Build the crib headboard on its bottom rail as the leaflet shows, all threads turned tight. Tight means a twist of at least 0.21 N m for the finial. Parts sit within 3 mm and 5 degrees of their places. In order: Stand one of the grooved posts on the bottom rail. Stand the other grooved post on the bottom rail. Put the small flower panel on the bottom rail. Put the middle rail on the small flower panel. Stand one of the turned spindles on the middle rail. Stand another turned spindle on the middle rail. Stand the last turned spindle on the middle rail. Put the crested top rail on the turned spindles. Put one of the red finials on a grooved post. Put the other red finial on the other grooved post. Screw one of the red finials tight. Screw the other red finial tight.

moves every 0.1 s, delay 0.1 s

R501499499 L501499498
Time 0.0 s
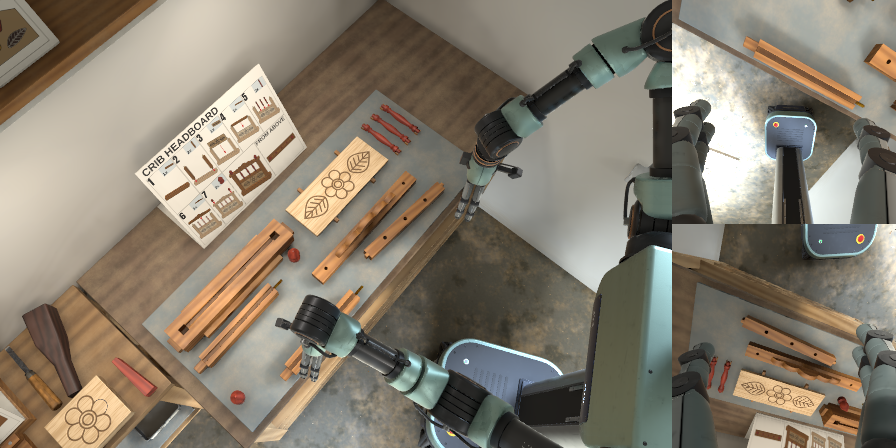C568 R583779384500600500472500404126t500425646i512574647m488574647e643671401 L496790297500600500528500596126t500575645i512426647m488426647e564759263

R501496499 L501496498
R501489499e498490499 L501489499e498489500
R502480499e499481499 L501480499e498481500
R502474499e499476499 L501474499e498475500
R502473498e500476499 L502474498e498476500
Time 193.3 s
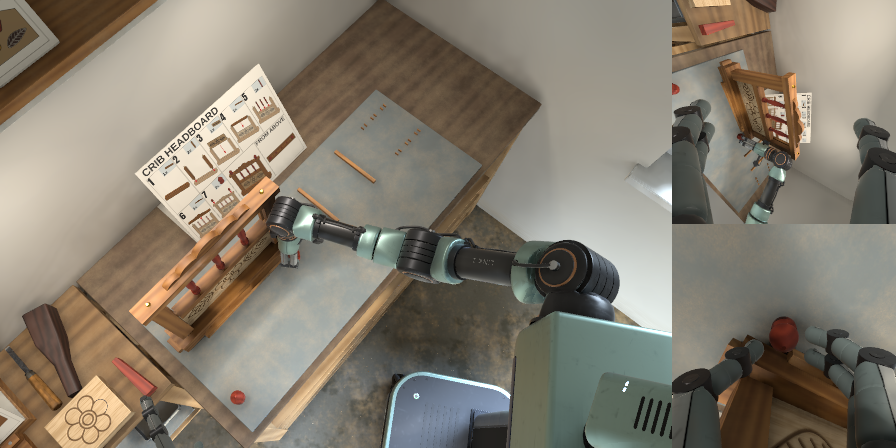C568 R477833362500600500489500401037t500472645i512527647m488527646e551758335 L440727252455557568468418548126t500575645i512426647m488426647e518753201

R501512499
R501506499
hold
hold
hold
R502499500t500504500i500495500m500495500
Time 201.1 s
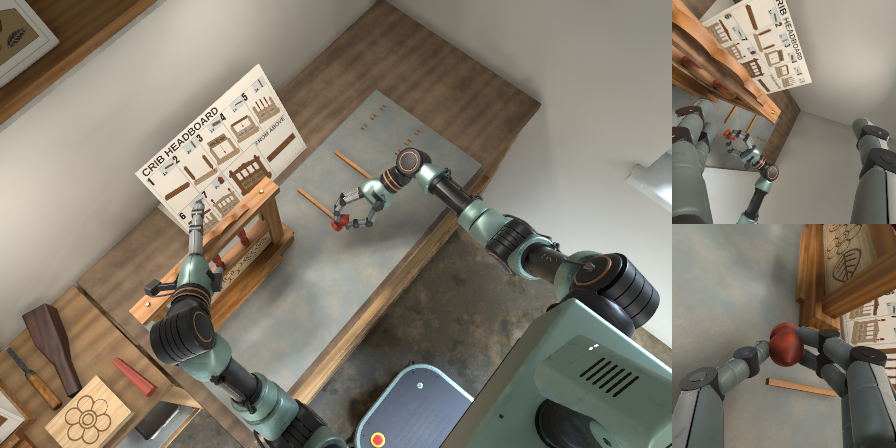C568 R511821380429558460430442542021t500480644i512519646m488519646e602769342 L446730331494559581495419559118t500568646i512433647m488433647e490755248

L499532483494498501500t500491499i500510499m500510499
L499543479491498500500t500493500i500511500m500511500
L498550476489497500500t500494500i500511500m500511500
L497555473488496499500t500494500i500512500m500512500
L497557471487496499500t500493500i500511500m500511500
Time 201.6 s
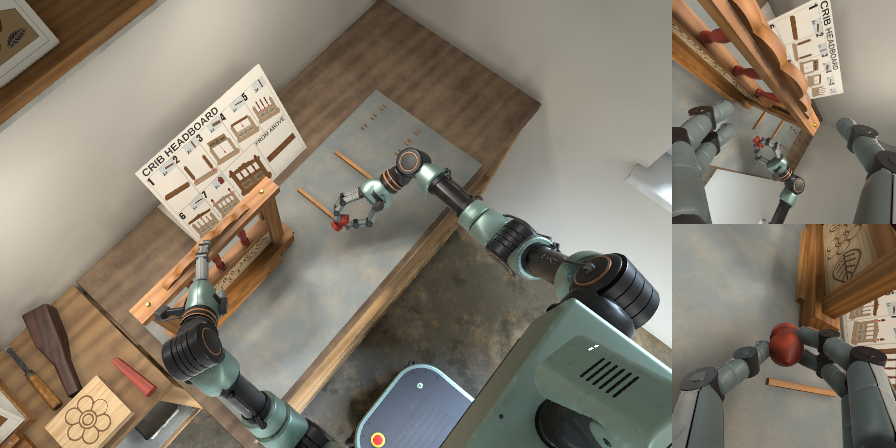C568 R511820380429558460430442542021t500480644i512519646m488519646e602769342 L445753320490571570492429570090t500557646i512449647m488449647e495764239

L497555470486497498500t500493500i500511500m500511500
L498556469484497498500t500492500i500512500m500512500
L498554468483497498500t500492500i500512500m500512500
L499553467483497497500t500491500i500505500m500505500
L499552464482497496500t500491500i500505500m500505500
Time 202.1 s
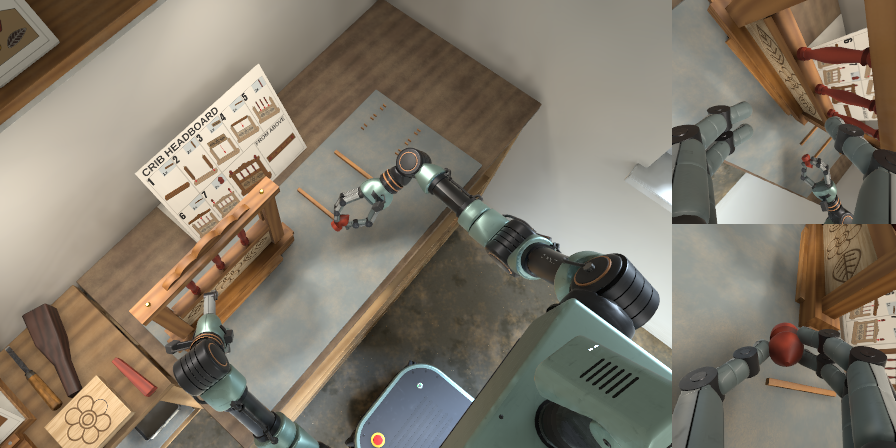C568 R511820380429558460430442542021t500480644i512519646m488519646e602769342 L443783304491588548485452586063t500545646i512465647m488465647e501771230

L499549463482497496500t500491500
L501549460482497496500t500499500
L502547459482497496500t500491498i500509498m500509498
L504545459482497496500t500495500i500501500m500501500
L504542461483498497500t500491499i500505499m500505499
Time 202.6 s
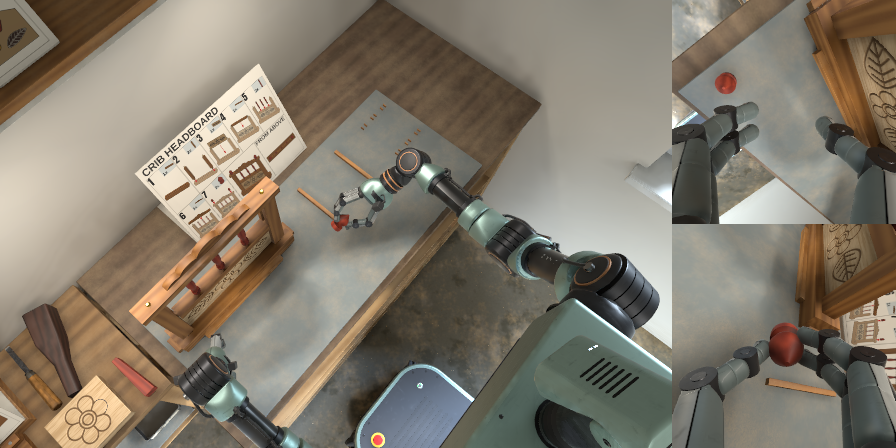C568 R511820380429558460430442542021t500480644i512519646m488519646e602769342 L444808283496598517478482596046t500534645i512472646m488472646e504774223

L504535468486499497500t500499501i500496501m500496501
L504531474489499497500
L503522484493499499500
Rt500521491m500481493 L502517490t500501500
L502508496499500500500
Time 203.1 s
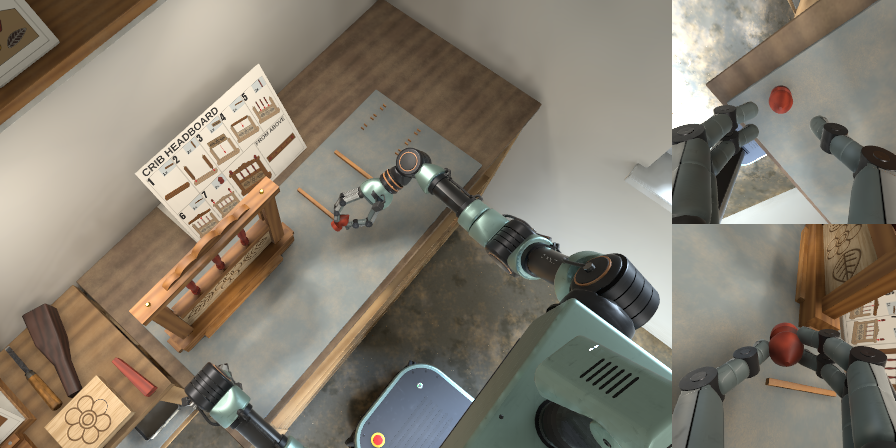C568 R511820380429558460430442542021t500480644i512519646m488519646e602769342 L445823271500600501476499597048t500533646i512468647m488468647e507775221

hold
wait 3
L500499500
L499499500
hold
hold
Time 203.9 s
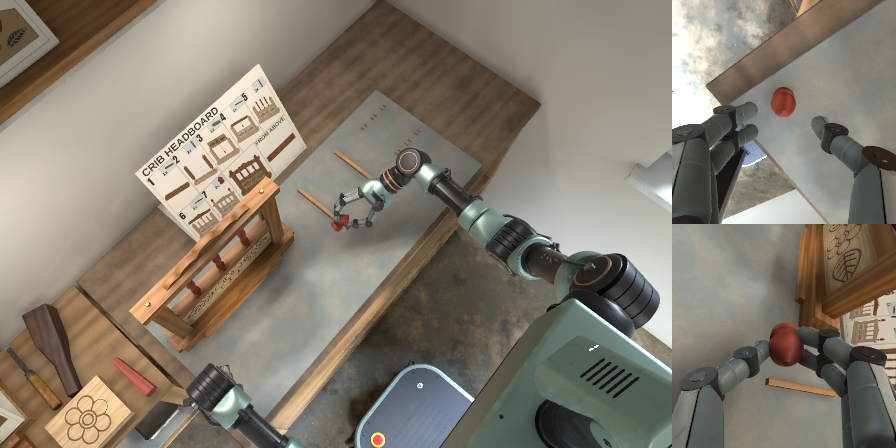C568 R511820380429558460430442542021t500480644i512519646m488519646e602769342 L445824271500600500476500597048t500533646i512468647m488468647e506775221

L501499499
hold
L501502499
L502508499
L502514499
L502518499
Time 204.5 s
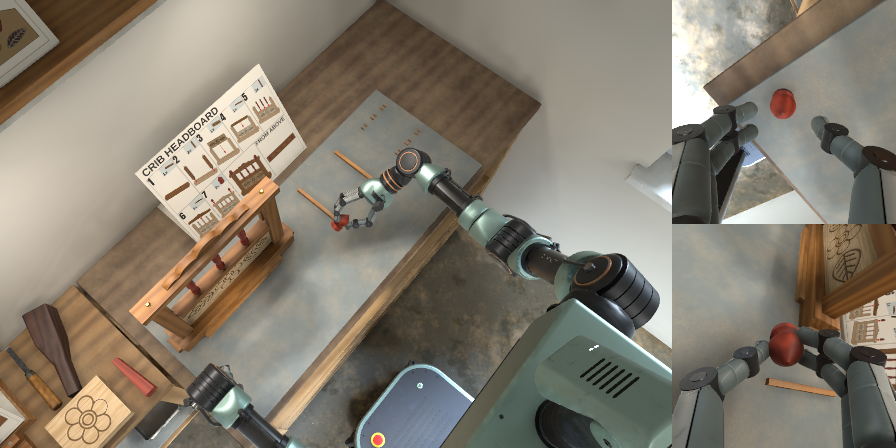C568 R511820380429558460430442542021t500480644i512519646m488519646e602769342 L445827271500600500476500597048t500533646i512468647m488468647e507775221

L501519500500500500500
L501520500
L501516500
L501511499
L501504499
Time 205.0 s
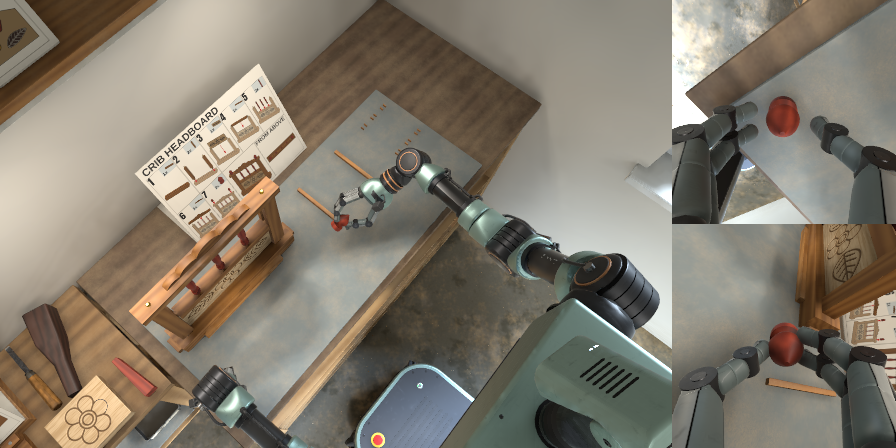C568 R511820380429558460430442542021t500480644i512519646m488519646e602769342 L446836272500600500476500597048t500533646i512468647m488468647e508775222

hold
hold
Lt500495500i500505500m500505500
hold
Lt500495500i500505500m500505500
Lt500495500i500505500m500505500
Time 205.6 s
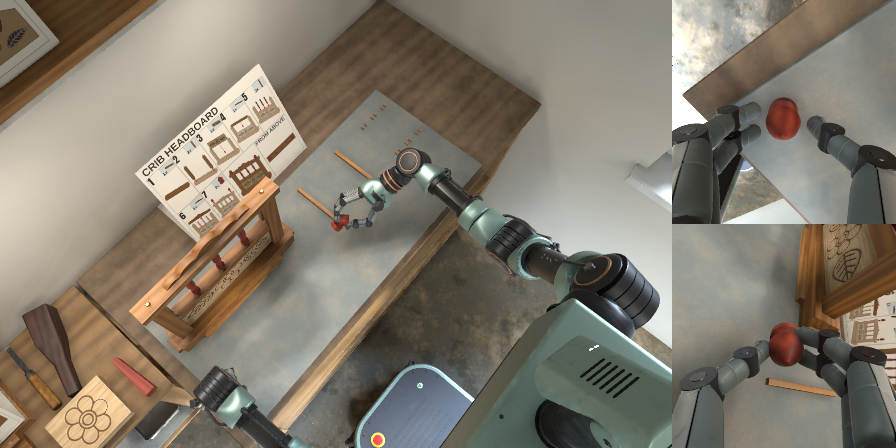C568 R511820380429558460430442542021t500480644i512519646m488519646e602769342 L446837271500600500476500597040t500529646i512472647m488472647e508776222

L500499499t500494500i500506500m500506500
Lt500495500
Lt500495500i500506500m500506500
Lt500495500i500506500m500506500
Lt500494500i500506500m500506500
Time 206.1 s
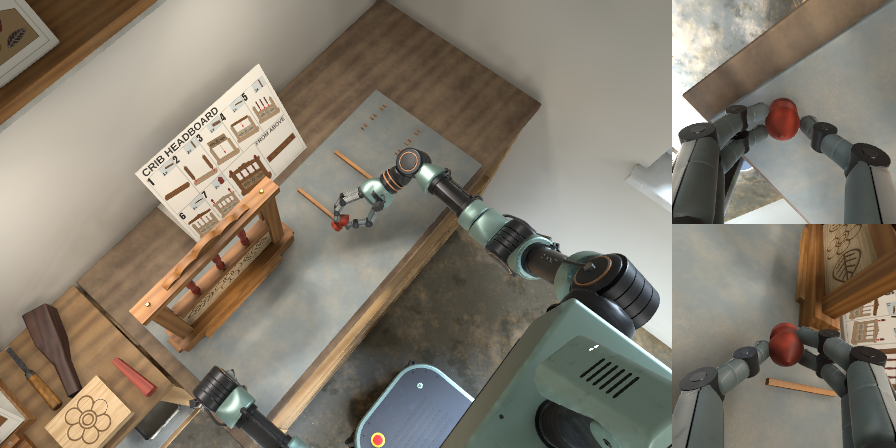C568 R511820380429558460430442542021t500480644i512519646m488519646e602769342 L446837271500600500476500597026t500522646i512479647m488479647e508775222

Lt500495498i500504498m500504498
Lt500486494i500510496m500510496
Lt500477489i500517493m500517493
Lt500475489i500518493m500518493
Lt500476489i500519493m500519493
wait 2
L501492499
L501483501
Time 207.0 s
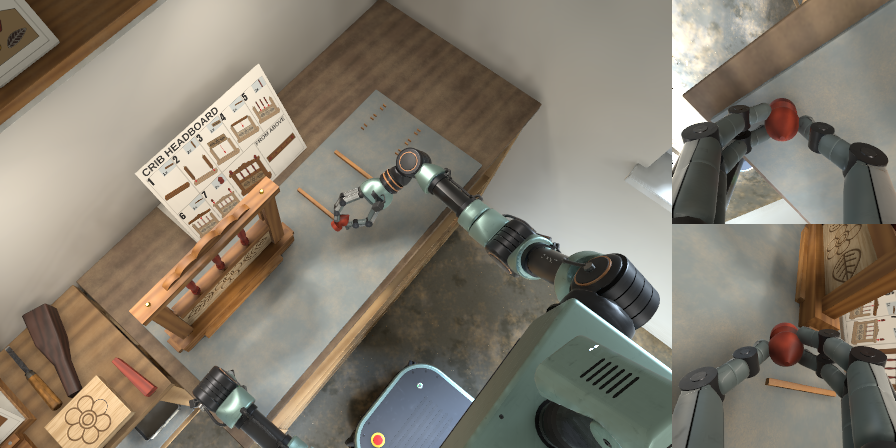C568 R511820380429558460430442542021t500480644i512519646m488519646e602769342 L446836271500600500476500597022t500520645i512481646m488481646e508775221

L503476506503504500500
L505475513507508499500
L508482522511514499500
L510489531515519499500
L513496535517521500500
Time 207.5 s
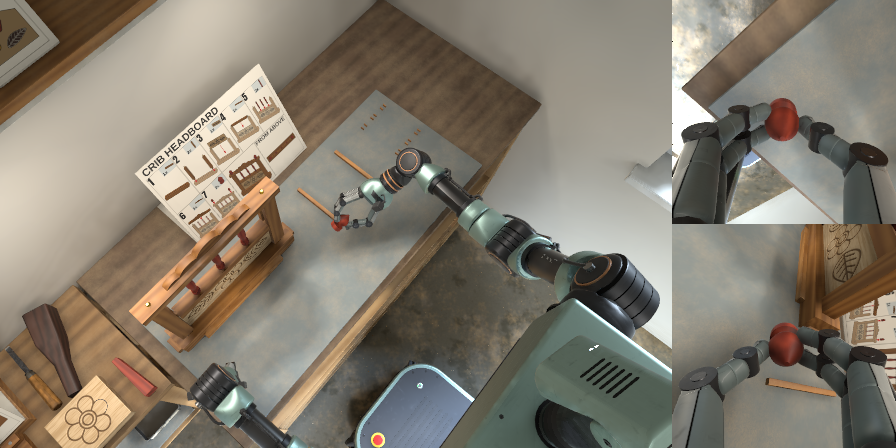C568 R511820380429558460430442542021t500480644i512519646m488519646e602769342 L448827279502599512491489599022t500520645i512481646m488481646e508776222

L513498535518521501500
L513498535519521502500
L512496535519522503500
L511495533518521504500
L511495532519521505500
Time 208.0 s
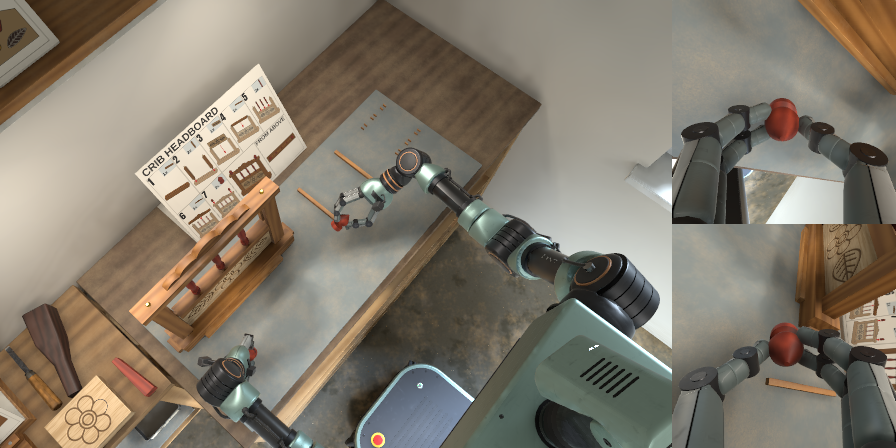C568 R511820380429558460430442542021t500480644i512519646m488519646e602769342 L454825298509591540528459587022t500520645i512481646m488481646e510776224

L512495531519521506500
L513494530518521507500
L513494529518520507500
L513494529519520508500
L514495527519519508500
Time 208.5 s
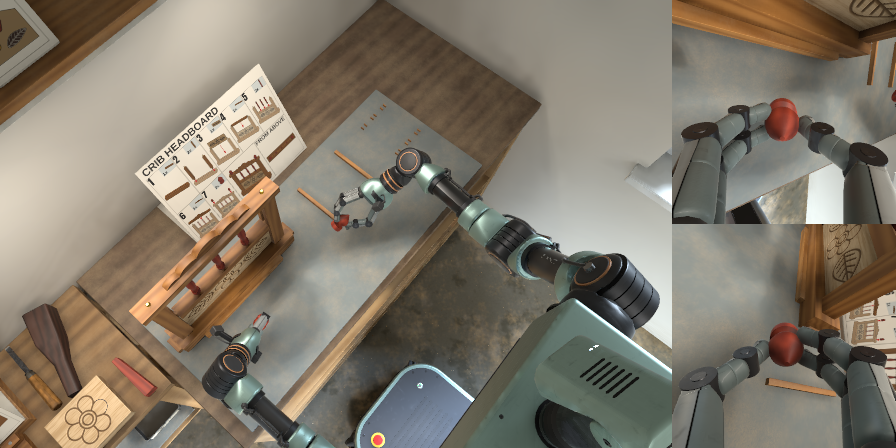C568 R511820380429558460430442542021t500480644i512519646m488519646e602769342 L460823315519576562561441554022t500520645i512481646m488481646e511775228

L513494525518518509500
L511495521515514508500
L510496517513511506500
L508497511509508505500
L505497507506505504500
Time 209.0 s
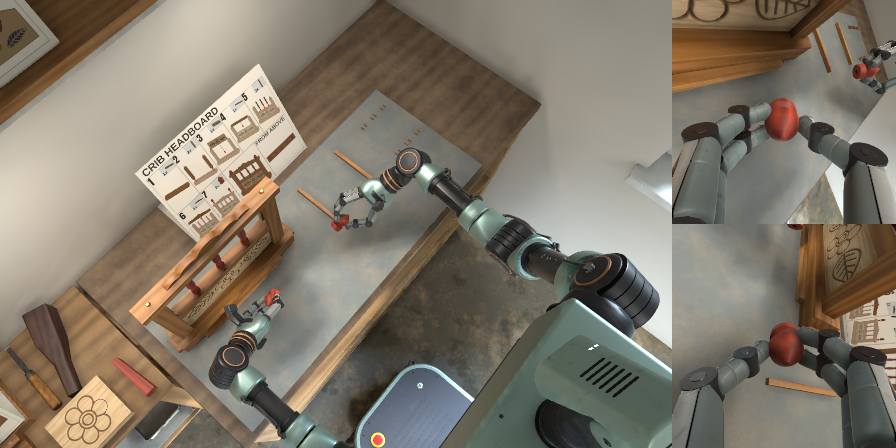C568 R511820380429558460430442542021t500480644i512519646m488519646e602769342 L466820327528560575578441518022t500520645i512481646m488481646e510774232

L503498503503502502500
L501498500502501500500
hold
L500499499
hold
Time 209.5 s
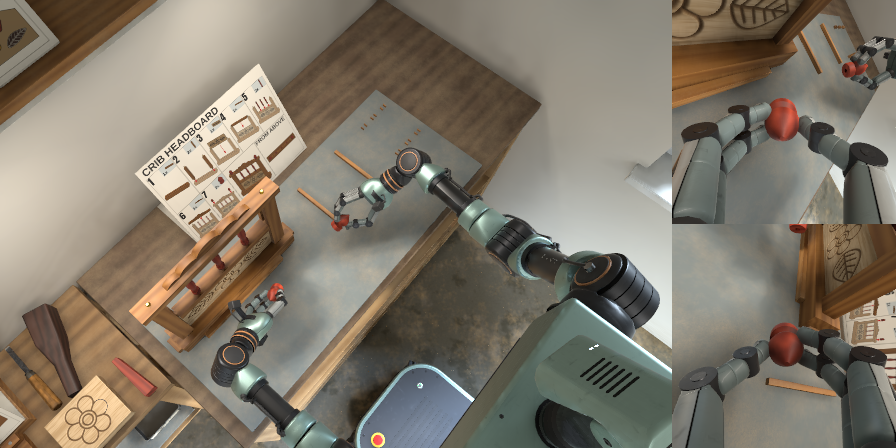C568 R511820380429558460430442542021t500480644i512519646m488519646e602769342 L467820329529557576580442513022t500520645i512481646m488481646e510774233

R500498499 L501498499
R500493499e498494501 L501493499e499494501
R501485499e498485501 L501486499e499486501
R501478498e498479501 L501478499e499479502
R501476498e498477501 L501476498e499477501
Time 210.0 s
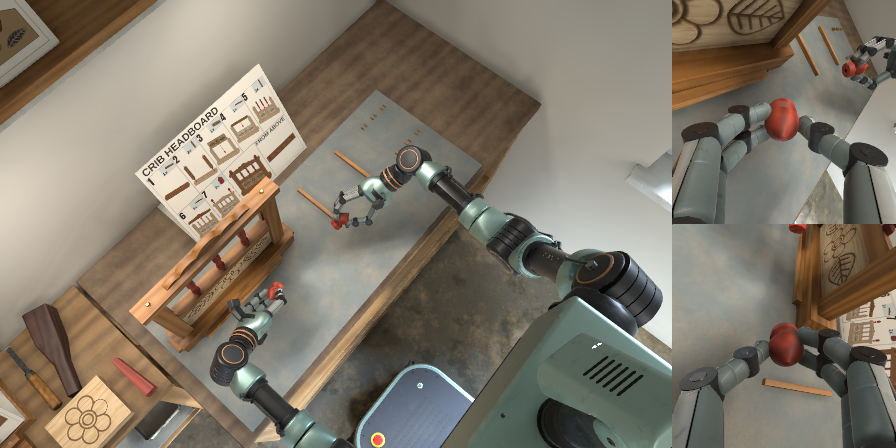C568 R511815380429558460430442542021t500480644i512519646m488519646e602764342 L467815329529557576580442513022t500520645i512481646m488481646e510769233

R501480498e497478501 L501480498e498478502
R501487499e497485501 L500488499e498485502
L500495499
hold
hold
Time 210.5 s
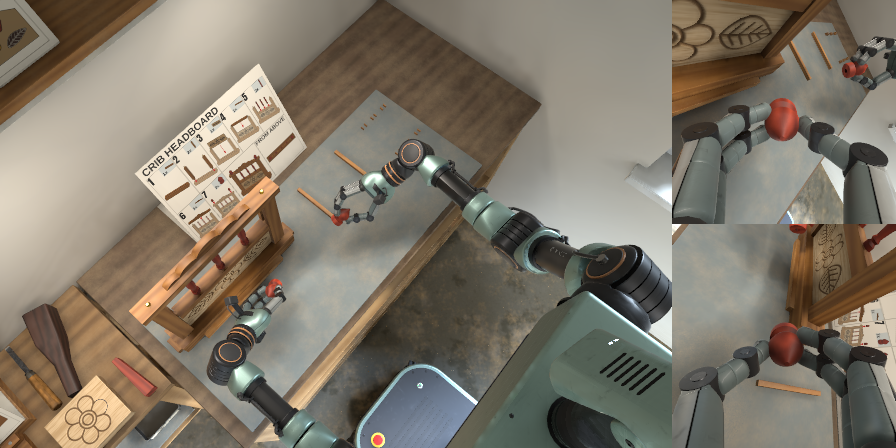C568 R511810380429558460430442542021t500480644i512519646m488519646e602759342 L467810329529557576580442513022t500520645i512481646m488481646e510763233

hold
hold
B501505500
B503518500
B506534499
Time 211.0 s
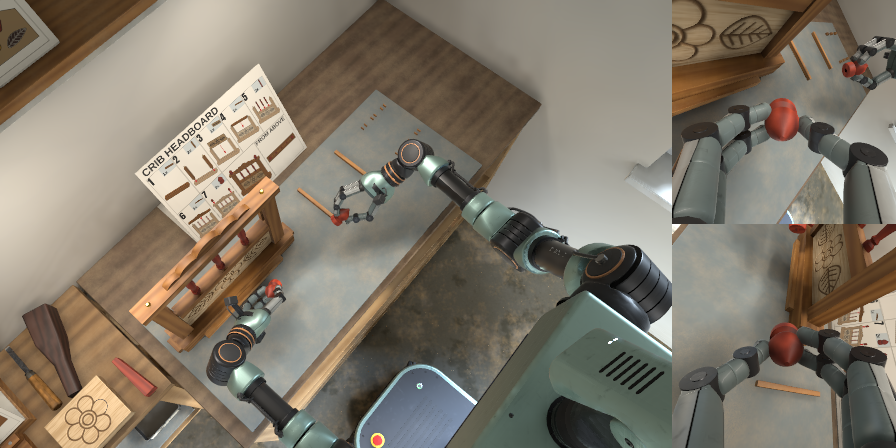C568 R510810379428557460430442542021t500480644i512519646m488519646e600759341 L466809328529558576580442513022t500520645i512481646m488481646e508763231

B508547498
B508550499
L497500496 B507546499
B505532499
B502515500
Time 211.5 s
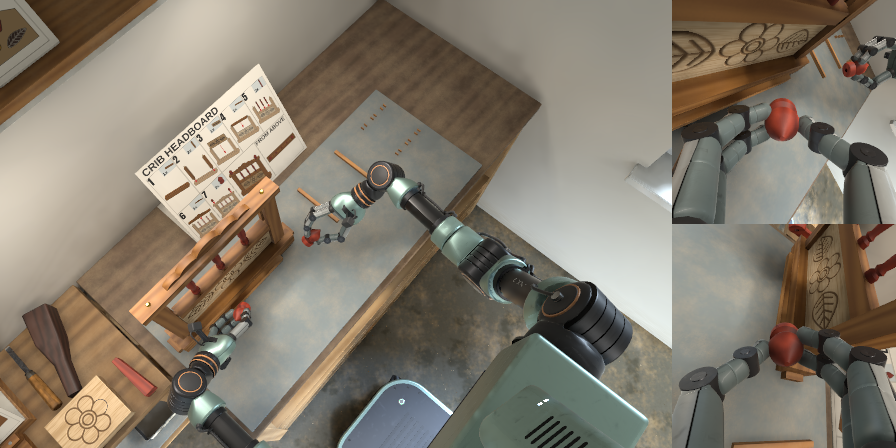C568 R490810364429558461430443543021t500480644i512519646m488519646e583759326 L446810313530557576580441512022t500520645i512481646m488481646e490764217

hold
hold
hold
hold
L495501497500500500500
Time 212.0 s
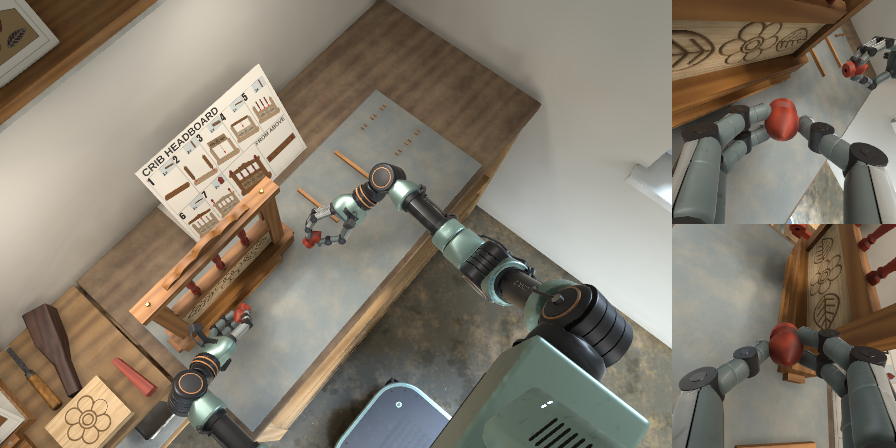C568 R493810365428557460430442543021t500480644i512519646m488519646e583759326 L449809314530558576580442513022t500520645i512481646m488481646e490764217

hold
L500498497
hold
hold
hold
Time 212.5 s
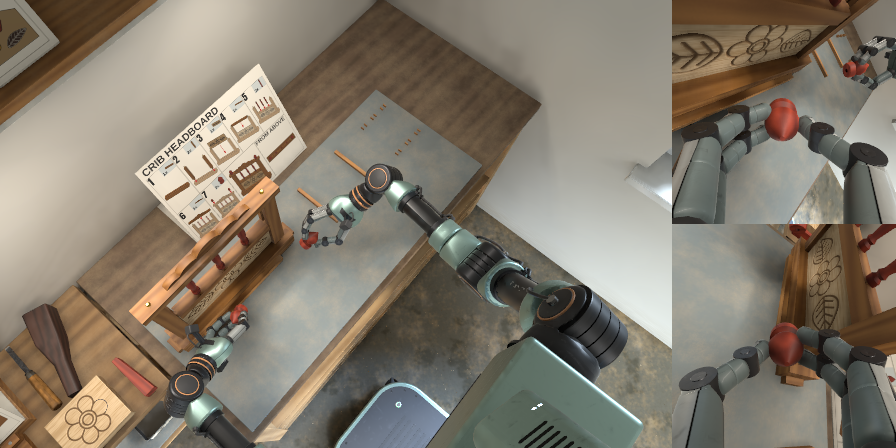C568 R492810364428558461430442543021t500480644i512519646m488519646e583759326 L448809314529558576581442513022t500520645i512481646m488481646e490764216

R498498501503499500500 L494496492500502501500
R496498505507497500500 L488492484499504503500
R496498511512495501500 L482487475498506506500
R496497516516494501500 L479483469497508507500
R495495521521492501500 L474475460495511509500
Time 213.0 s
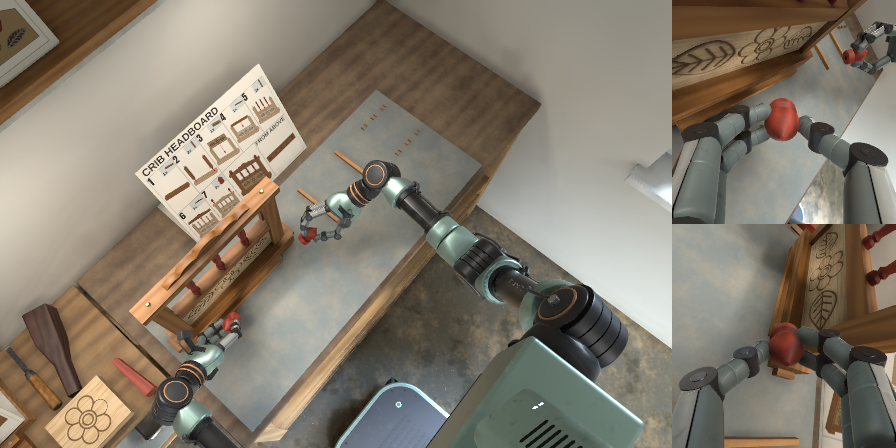C568 R490810369430562465429436529021t500480644i512519646m488519646e581757327 L441805305531562572585448508022t500520645i512481646m488481646e485763212

R493493525524489500500 L470467454493512510500
R492491526525487500500 L468462454491512510500
R491488527526487499500 L466457455490511510500
R490486526526486499500 L467453461489507509500
R490482526526485499500 L467447468488501507500
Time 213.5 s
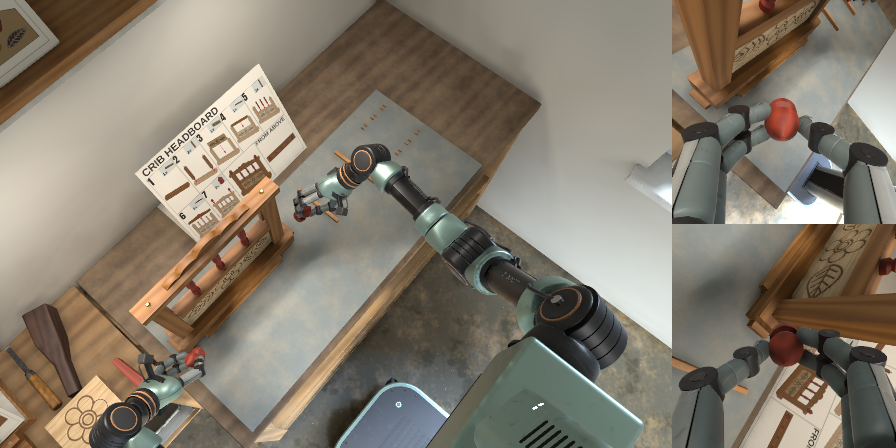C568 R486806384436575481427433483021t500480644i512519646m488519646e573752332 L425786283531578555594465498022t500520645i512481646m488481646e470756203

R490479525525484498500 L466443482486493504500
R489477524524484497500 L466443497486484501500
R487475523523483496500 L471449513488477498500
R487473521523483496500t500521492m500481492 L477458523490473495500
R486469519523482496500 L483467528492471493500
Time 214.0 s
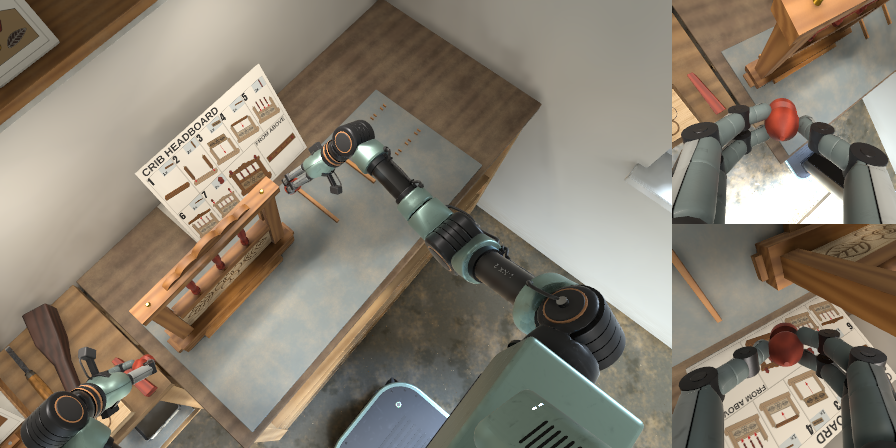C568 R479795398443582496437454437021t500480645i512519646m488519646e564744337 L408760283517589543589467533022t500520645i512481646m488481646e458742215

R485466515522481495500 L488474528492470492500
R484462512521481494500 L493480526492471492500
R483460508520480493500 L496483525491471492500
R483458504518479492500 L498488523491471492500
R481455499517478492500 L500490522490471492500
